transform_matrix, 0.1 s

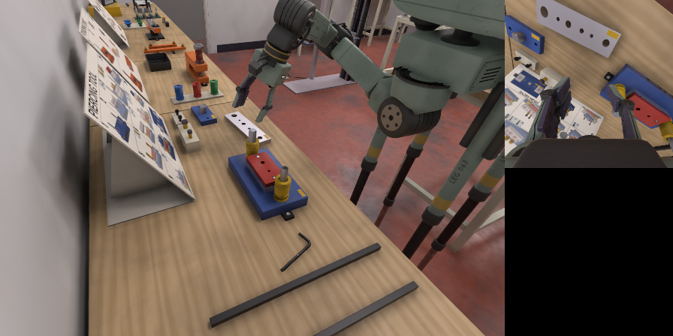R 592 -196 136, 33 -17 -93, -46 83 -31, 63. Base. Camera 870 406 477, -33 -69 -64, -91 41 3
matrix: -0.826 -0.458 0.330 0.592 -0.528 0.833 -0.166 -0.196 -0.199 -0.311 -0.929 0.136; gripper: 0.063
base: 0.000 0.000 0.000

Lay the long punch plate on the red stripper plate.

matrix: -0.631 -0.718 0.295 0.582 -0.774 0.608 -0.176 -0.226 -0.054 -0.339 -0.939 0.112; gripper: 0.076
